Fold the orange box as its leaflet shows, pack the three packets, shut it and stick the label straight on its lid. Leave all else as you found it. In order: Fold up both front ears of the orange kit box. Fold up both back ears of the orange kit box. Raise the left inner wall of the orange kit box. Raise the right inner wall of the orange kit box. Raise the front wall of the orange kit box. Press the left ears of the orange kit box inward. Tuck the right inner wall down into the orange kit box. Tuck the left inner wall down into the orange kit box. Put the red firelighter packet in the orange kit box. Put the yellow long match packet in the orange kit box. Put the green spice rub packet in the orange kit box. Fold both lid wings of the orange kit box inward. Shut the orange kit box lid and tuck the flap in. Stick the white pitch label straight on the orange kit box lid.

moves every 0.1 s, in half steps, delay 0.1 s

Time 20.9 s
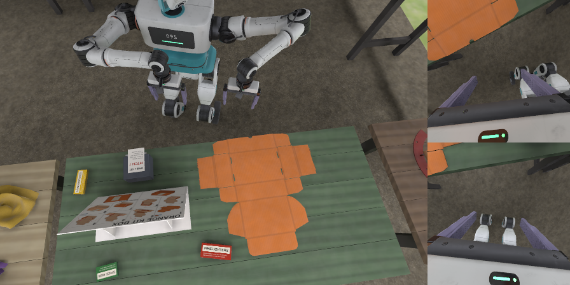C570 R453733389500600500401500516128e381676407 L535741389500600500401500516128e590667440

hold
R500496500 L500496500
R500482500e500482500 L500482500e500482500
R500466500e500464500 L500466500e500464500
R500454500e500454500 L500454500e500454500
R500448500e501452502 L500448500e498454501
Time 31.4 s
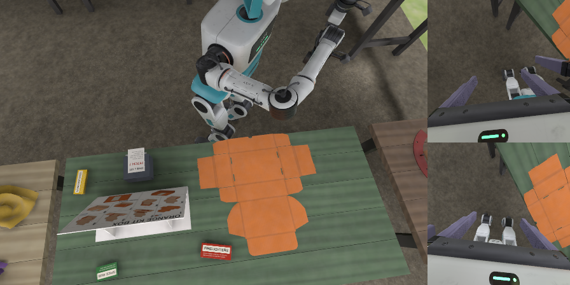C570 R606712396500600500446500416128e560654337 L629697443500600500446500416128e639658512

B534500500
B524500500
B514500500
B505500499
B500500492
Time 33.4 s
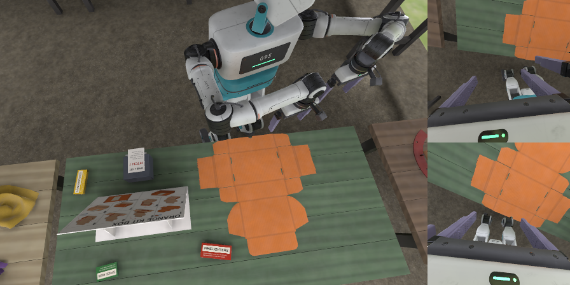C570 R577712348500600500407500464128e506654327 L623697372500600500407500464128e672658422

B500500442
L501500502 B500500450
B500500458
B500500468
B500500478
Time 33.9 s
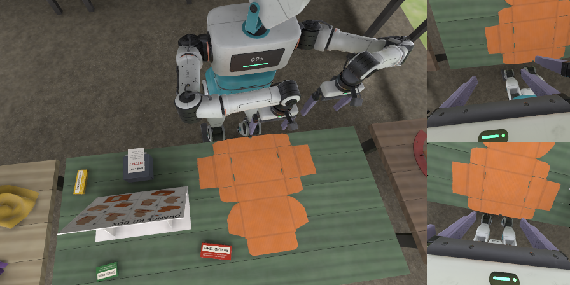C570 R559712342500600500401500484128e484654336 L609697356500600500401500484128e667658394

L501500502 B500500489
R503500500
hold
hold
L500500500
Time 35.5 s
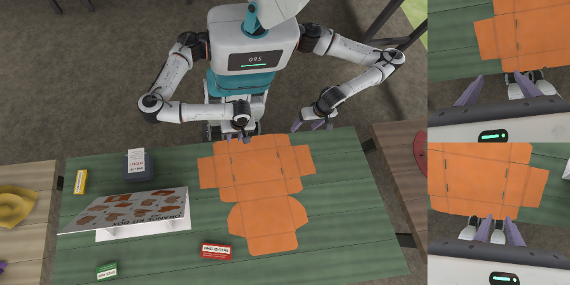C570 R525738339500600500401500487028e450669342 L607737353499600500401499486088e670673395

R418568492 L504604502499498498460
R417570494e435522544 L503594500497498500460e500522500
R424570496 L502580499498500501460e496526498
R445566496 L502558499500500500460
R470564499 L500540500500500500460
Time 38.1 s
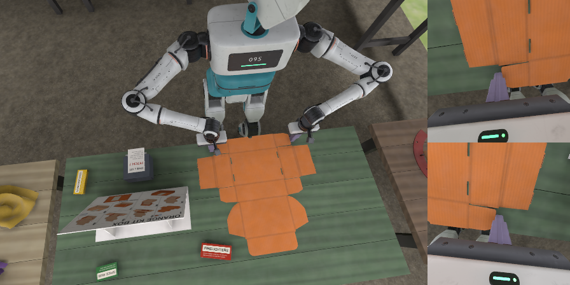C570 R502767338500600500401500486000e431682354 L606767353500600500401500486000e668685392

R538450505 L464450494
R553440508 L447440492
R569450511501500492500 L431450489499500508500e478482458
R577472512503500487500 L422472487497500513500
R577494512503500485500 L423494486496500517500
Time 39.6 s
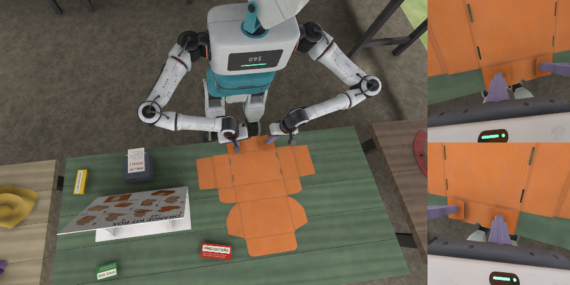C570 R536765343525597503404526486000e444688346 L572766348474597497404474486000e658691380

R483464498499500508500 L517462502501500492500
R466450494497500515500 L535450505501500486500
R452450493497500521500 L549450506502500480500
R437460490498500523500 L562460509504500476500
R429474486498500523500 L572474508505500478500
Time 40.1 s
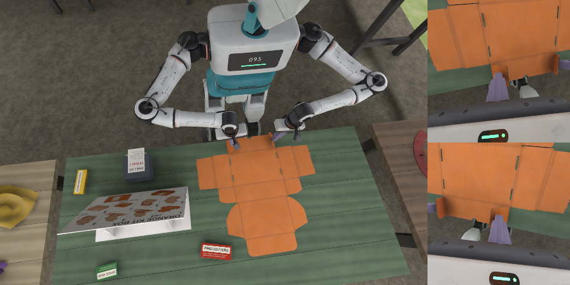C570 R527755342513599502402513486000e444681345 L581755349486599497402486486000e660685379

R437488471498500520500 L569488492505500481500
R453498453497500515500 L560498469503500485500e504480502
R468506430499500508500 L551506442502500490500
R480510413 L544510422
R488512406 L539514416
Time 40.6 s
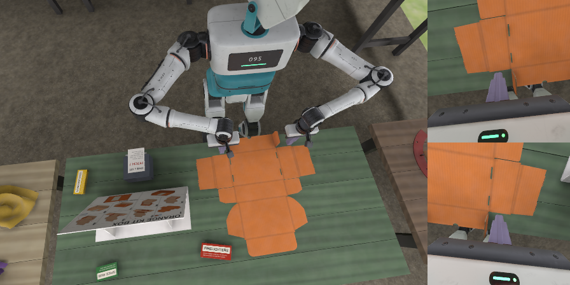C570 R514753329500600501401500486000e441677347 L597753341500600500401500486000e661680381

R489512405498500501500 L538514414
R489512405 L540512413
R489514405 L540512413
R489514405 L540512413
R489512405 L540512413
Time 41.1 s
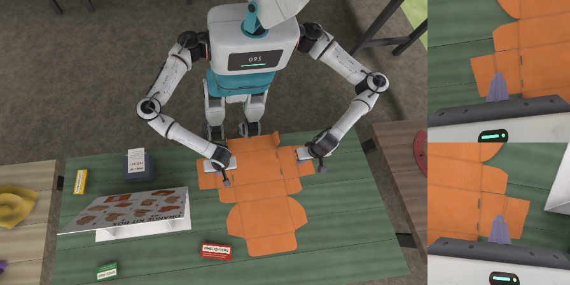C570 R510757303500600501401500486000e447679344 L608757317499600501401500486000e656681375

R489512405 L540512413
R489516411 L536514418
R493530441 L524530444
R498544473 L510544474
R501542492 L504542492
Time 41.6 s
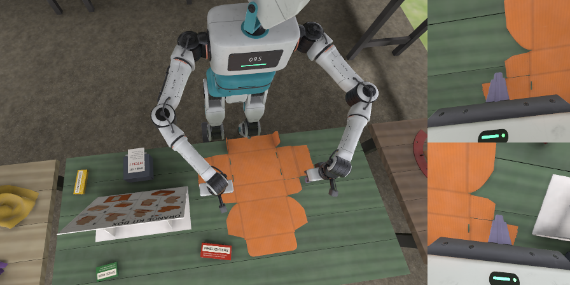C570 R507762283500600501401500486000e459682339 L616763298499600501401499486000e646684366

R500532497 L502530499
R502516499 L498518501
hold
hold
hold
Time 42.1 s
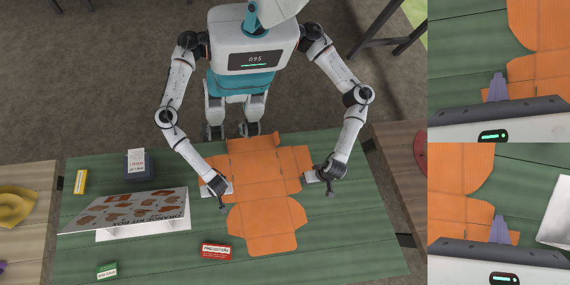C570 R507768282500600500401500486000e461685339 L616768298500600500401500486000e645687366

R512500498 L481502492
R522500495 L464502488
R517502496 L467502491
R507500499 L483500496
R508486501 L483488496
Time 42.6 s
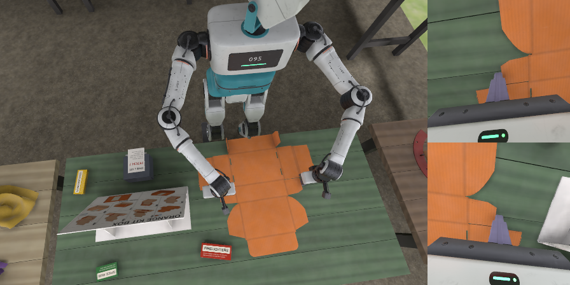C570 R509768282499600500401499486000e464685339 L613768297501600501401501485000e642687364

R511470501500498497500 L483470496
R524452504 L476450496498500504500
R528452505 L472450497
R507500502 L494500499
R483554498 L519554505
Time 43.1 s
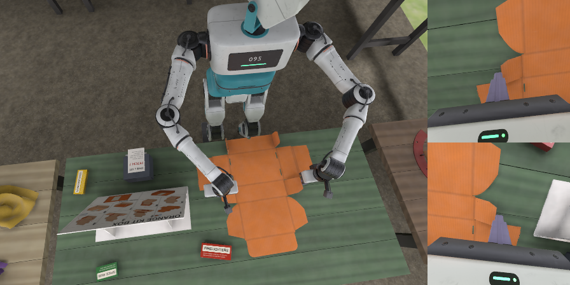C570 R511759282499600500401498486000e463681338 L610759296501600500401501485000e642683363

R486556499 L517556504
R501522502 L500520500
R514486501 L486486499
R522468505 L476466496
R538450505 L461450493
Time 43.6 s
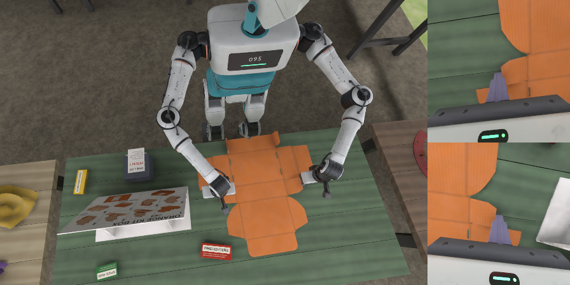C570 R510765282499600500401499486000e463685339 L612766297500600500401500485000e643686364

R553442508e521466493 L447442492
R571452511501500492500 L431452489498502507500e478478482
R580472512503500487500 L423474488499502511500e473488483
R580494512503500485500 L420496488498500517500e474504485
R575506513503500479500 L423504488498498523500e482514491
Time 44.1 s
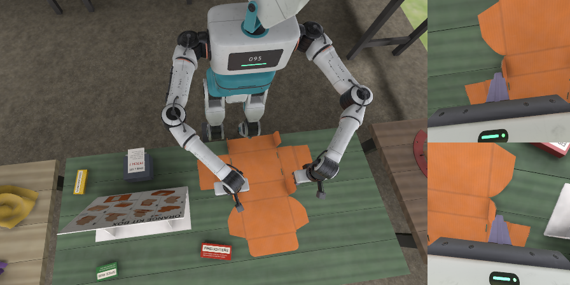C570 R525754284504600501401504485000e469678337 L597754294496600499401496486000e638681361

R574524514502500475500 L426524489496500527500
R569542511504500473500 L431542489496502527500
R550554508503500479500 L450552492495500519500
R531552503501500486500 L469550494497500513500
R514532501 L487532497
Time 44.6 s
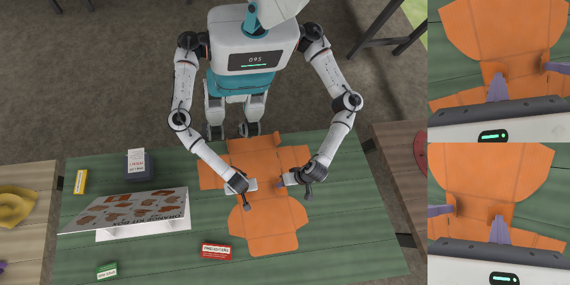C570 R541763286524597504404524486000e473686337 L580763292476597496404475486000e634688359

R506512501 L496512498
L497506500
R500500500 L498502501
R493484498501500504500 L506486501500500497500
R482462497499500508500 L515464503501500492500
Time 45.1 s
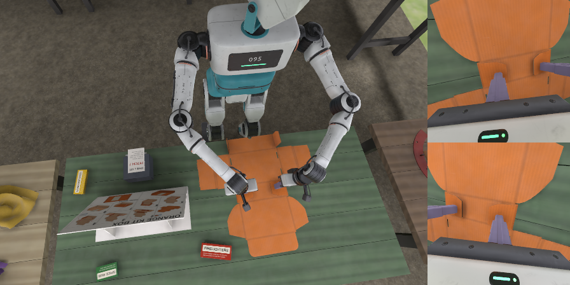C570 R542765286525597504404525486000e474688338 L579765292475597496404474486000e633691360

R465450495497500515500 L535450505503500485500
R450450492497500521500 L550450508503500479500
R437460490498500523500 L563460510503500479500
R431472495497500521500 L573472513503500479500
R439488530497500518500 L575486521505500481500
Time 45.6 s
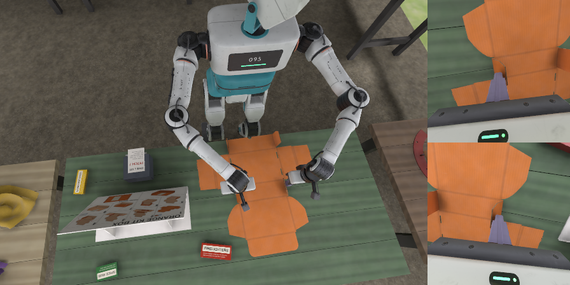C570 R530754285509600501401509486000e472680337 L592754294490599498402490486000e635683359

R455500568497500515500 L571498532503500485500
R483512586 L568506548501500492500
R513514588 L567512562
R542520579 L566518567
R563524567 L566516567
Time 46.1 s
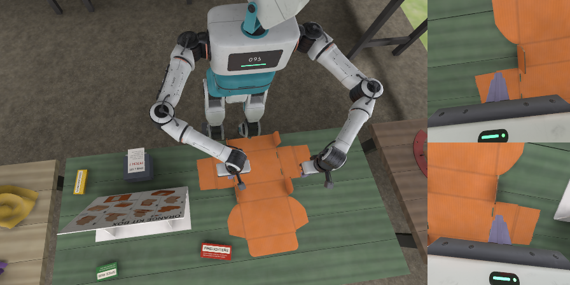C570 R525755303500600499401500486000e459677339 L611754306499600499401499486000e649680368

R566538552 L566516567
R554550541501500502500 L565516569
R530556524 L565516569
R509552508 L562518563
R502530499 L540532542
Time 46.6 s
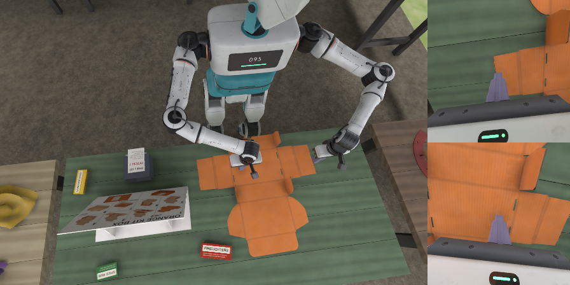C570 R538767314499600500401499486000e469683337 L629759324499600499401499486000e665681387

R499516498 L518544519
L505544503
L502534499
L500518497
hold
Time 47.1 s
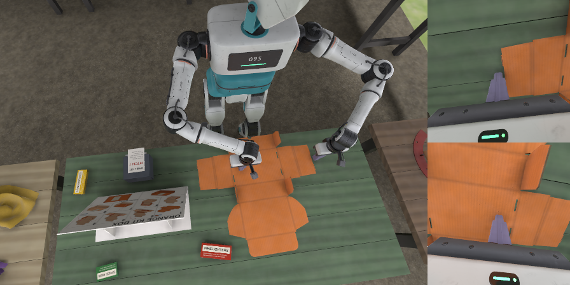C570 R538767314500600500401500486000e469684338 L633768328499600500401499486000e668684393

hold
L487502497
L475502498500498500500
L477502498
L489500499
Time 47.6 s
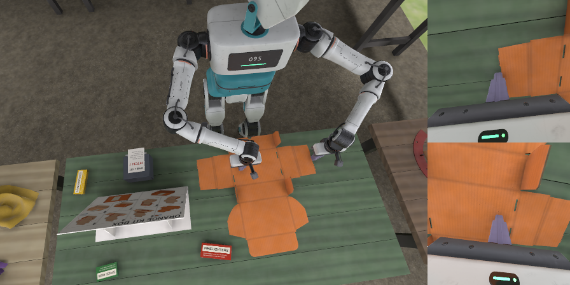C570 R538767314500600500401499486000e469684337 L631768328500600500401500484000e668684391

L489490499e499490496
L487476497
L482462497
L475456495
L466456494
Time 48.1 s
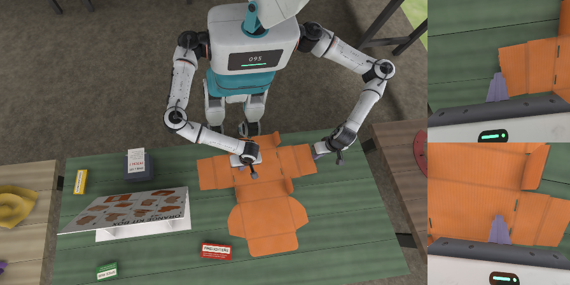C570 R538767314499600500401499486000e469684337 L630762328501600500401501484000e668682391

L466468494
L500524500
L532576504
L524570504
L503526500
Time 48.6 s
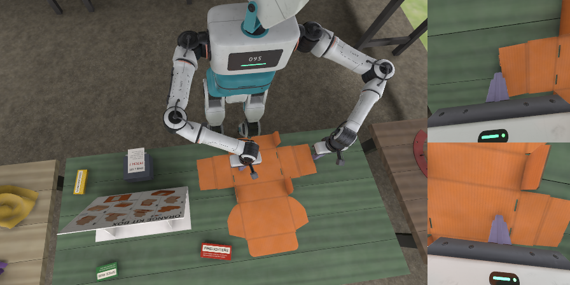C570 R538767314499600500401499486000e469684338 L631766329500600500401500485000e668682391

L486488496500500500500
L478466495
L464448491
L449442488
L434456487
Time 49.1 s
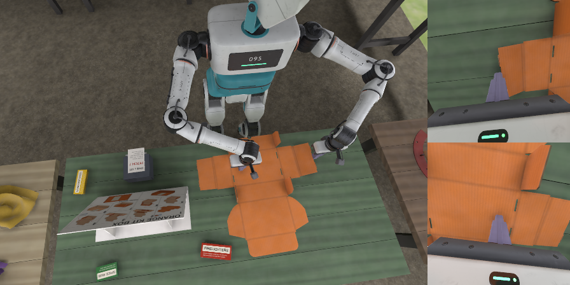C570 R538767314499600499401499486000e469684337 L627759328501600500401501484000e667682390

R502516499502500499500 L430480488
R503516500 L431510489e478502467
L443522490e479502468
L454490491e481498474
L453456490500500503500e484488477
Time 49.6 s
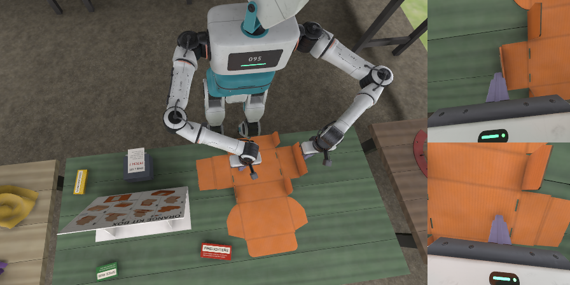C570 R538767314499600500401499486000e469684338 L612756325500600500401500485000e662680381

L437444487499500511500
L423450486498500520500
L412466485495500525500
L408484483495500528500
L407504481496500529500
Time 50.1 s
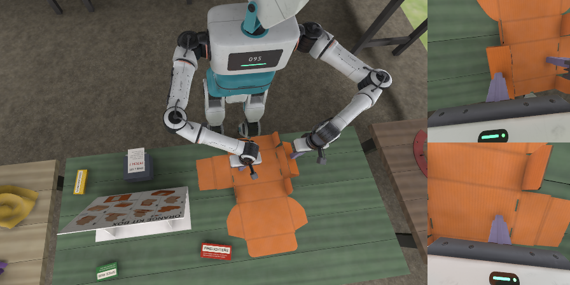C570 R538767314499600500401499486000e469684337 L592743322486599497402486485000e657678376

L411520483496500527500
L426526486497500521500
L443526487498500517500
L468520493
L495510497
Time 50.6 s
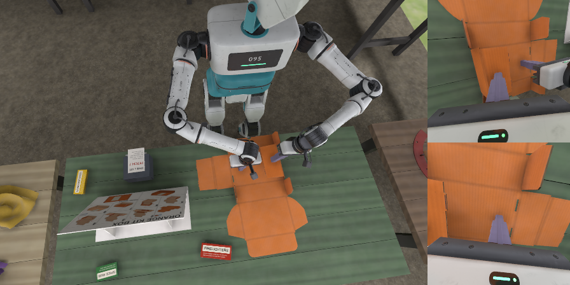C570 R538767314499600500401499486000e469684337 L572748319466594495407466486000e652684371

L534486503499500493500
L567466509503500485500
L591460513505500478500e528454521
L605464514504500473500e529454525
L612476516504500471500
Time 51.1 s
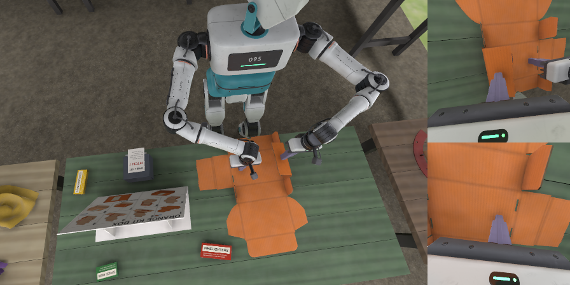C570 R538767314499600500401499486000e469685337 L586741322477597496404477485000e655679374

L606482516505500472500
L585456512505500475500
L558428507503500479500
L531444503503500487500
hold
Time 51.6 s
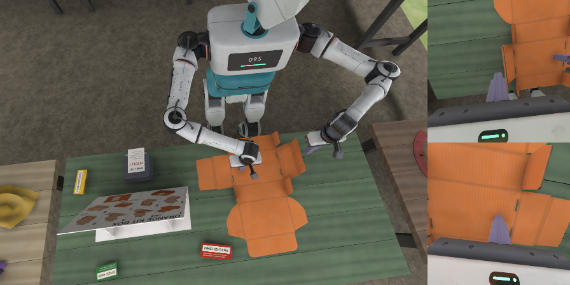C570 R538767314499600500401499486000e469684337 L608728325499600499401498485000e660671379

hold
hold
L500502497
R501510502 L495500494501494502540
R501482502 L461488478502460512540
R494452499 L426474460503426523540
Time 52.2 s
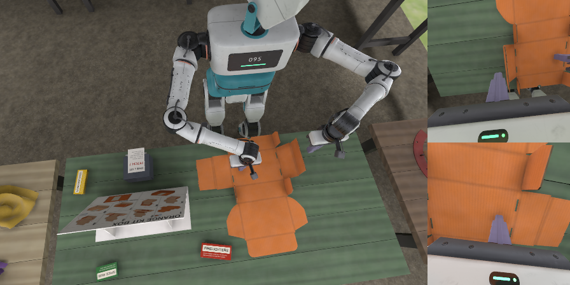C570 R538767314499600500401499486000e469684337 L608727325499600500401499483000e660670379

R458454490 L410476450505410525540
R418480485 L411490446505404519540
R398498483 L418510441509402511540e449498454
R397498482 L423524439515404506540e433496447
R399498482 L432534440515406503539
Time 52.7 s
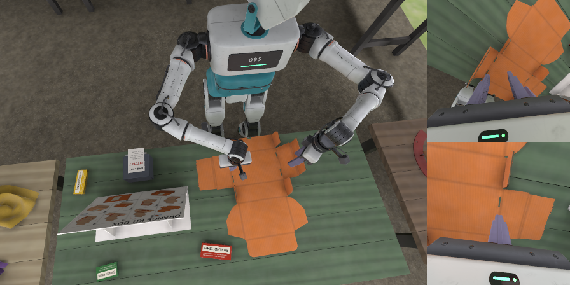C570 R524760312500600500401500486000e455680340 L586724312483599497446488417061e648669367

R399498482e427490534 L441544445513414503500
R399498482e436488535 L470566460507438502500
R399500485e438494538 L500590474504464502500
R401500483e442496540 L512604483503478500500
R406502484e449496539 L508602488501486502500
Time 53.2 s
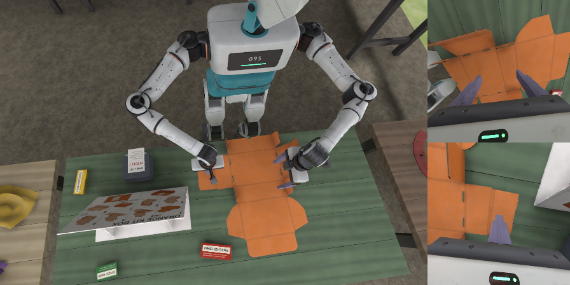C570 R496760307500600500401500486000e435678350 L574739299483599498508499400100e634673358

R434520489e469500523 L505598493500492500500e494554502
R466540494e489514509 L504596499e495552504
R489542496e500518500 L503580500e493544504
R497530500 L500556500e495526504
R501516502500498500500 L498532501
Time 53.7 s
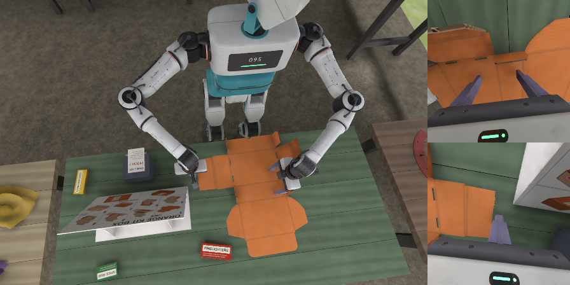C570 R481766305500600500401500486000e429680356 L576765298483599498516500401100e632686358

hold
R500504497500500500500
hold
R503502500
R518500503
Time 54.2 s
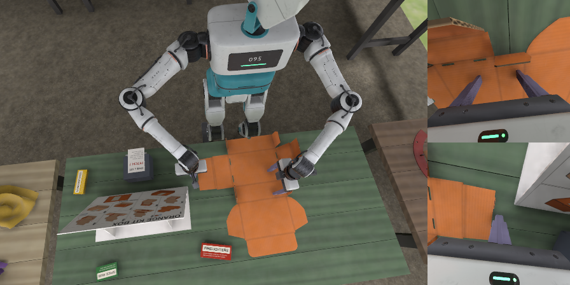C570 R481768305500600500401500485000e429681356 L576767298483599497515500401100e632687358

R531500503
R524502501
R516500500
R516490500 L498518501
R517476499
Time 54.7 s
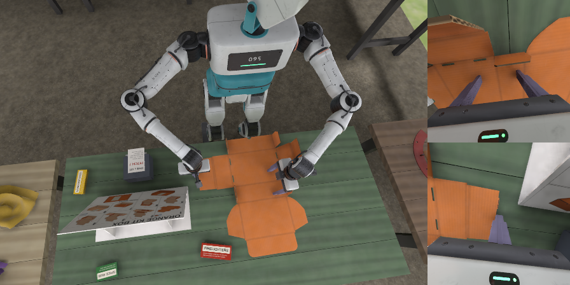C570 R483768306499600500401499486000e431681354 L576767298484599497515500401100e631687358

R521462501
R527454501
R535454502
R535468502
R502524496
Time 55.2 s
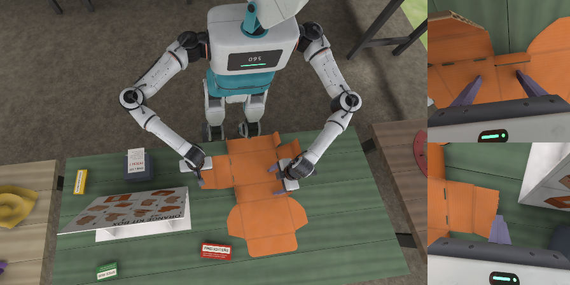C570 R486758306498600500401498486000e431678353 L576767298484599497515500401100e631687358

R470576491
R476570494
R497526497e502502499
R516488500
R523466502
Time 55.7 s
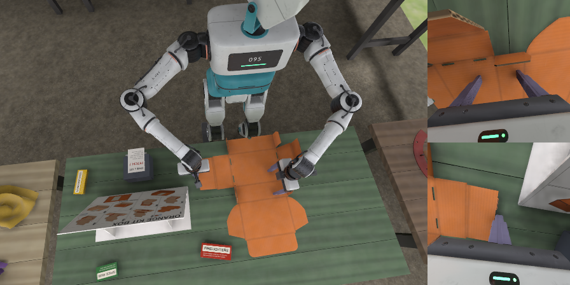C570 R484767306500600500401500485000e430681354 L576767298484599497515500401100e632687358

R538450505
R553442508
R567456509
R573480510
R567512509
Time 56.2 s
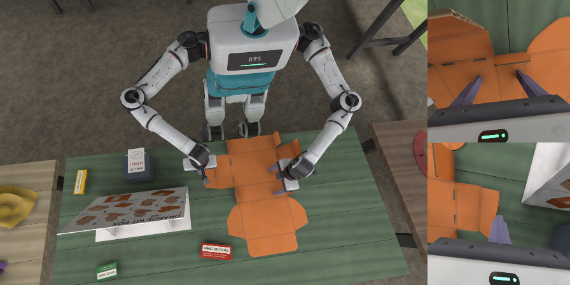C570 R492754307498600500401498486000e434676351 L576767298484599497515500401100e631687358

R550520508
R545490507
R549454506500500497500
R564442509501500489500
R579450510503500482500
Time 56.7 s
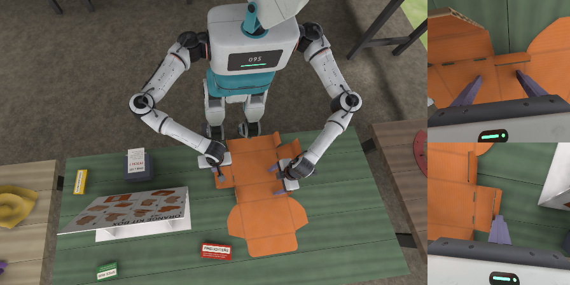C570 R507751309500600500401500485000e442675346 L576767298484599497515500401100e631687358

R588466513505500475500
R594484513505500472500
R591504513504500471500
R588518513504500473500e518522493
R576526510503500479500
